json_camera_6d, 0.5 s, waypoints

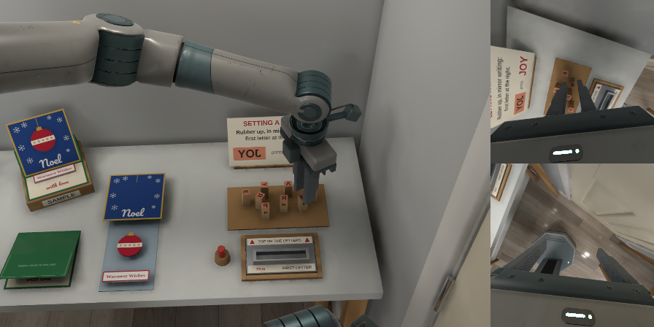R 62 340 732, 3 65 76, 46 66 -59, 128. L 120 55 1189, 4 65 76, 44 67 -60, 26. Base. Camera 1007, -3 -65 -76
{"right": {"position": [0.062, 0.340, 0.732], "rotation": [0.886, -0.370, 0.278, 0.462, 0.664, -0.589], "gripper": 0.128}, "left": {"position": [0.120, 0.055, 1.189], "rotation": [0.899, -0.353, 0.259, 0.436, 0.673, -0.597], "gripper": 0.026}, "base": [0.000, 0.000, 0.000]}

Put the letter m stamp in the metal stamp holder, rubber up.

{"right": {"position": [0.062, 0.340, 0.732], "rotation": [0.886, -0.370, 0.278, 0.462, 0.664, -0.589], "gripper": 0.128}, "left": {"position": [0.120, 0.070, 1.207], "rotation": [0.906, -0.340, 0.253, 0.422, 0.679, -0.600], "gripper": 0.010}, "base": [0.000, 0.000, -0.001]}
